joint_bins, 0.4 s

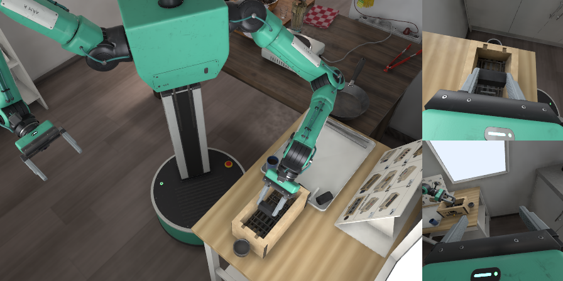R joints -1 143 -57 136 74 51 -163, 392 -436 427, 78 49 -40, 53 -85 -1, 110. L joints 31 44 -49 105 63 -51 162, 582 139 149, 35 -59 -72, -86 -51 0, 55. Torso joints 804. Base. Camera 1096 -146 1242, -61 13 -78, 29 96 -6

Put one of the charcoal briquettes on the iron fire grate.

128 128 128 128 128 128 128 255 121 124 127 120 124 138 122 105 128 128 128 128
